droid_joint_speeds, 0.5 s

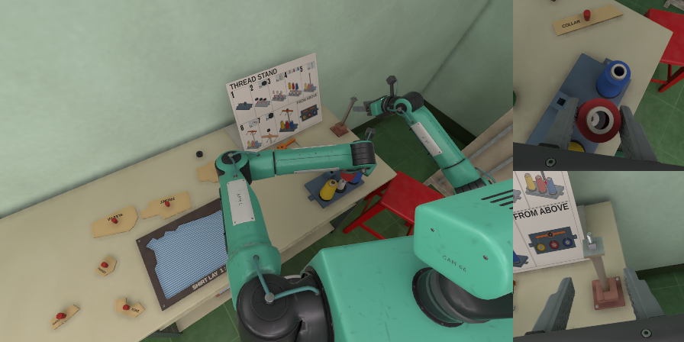R joints 49 42 -37 88 -124 60 3, 786 -309 196, 70 30 -65, 39 -92 0, 55. L joints 73 6 -83 105 -130 79 51, 508 -177 173, 37 -38 -85, -73 -68 -1, 43. Torso joints 650. Base. Camera 51 298 913, 54 -13 -83, -16 -99 5

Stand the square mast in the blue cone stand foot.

[0.01, -0.04, -0.02, -0.08, -0.01, -0.04, -0.03, 0.50, -0.04, 0.01, -0.03, -0.01, -0.04, -0.04, -0.01, 0.68, 0.000, 0.000, 0.000, 0.000]
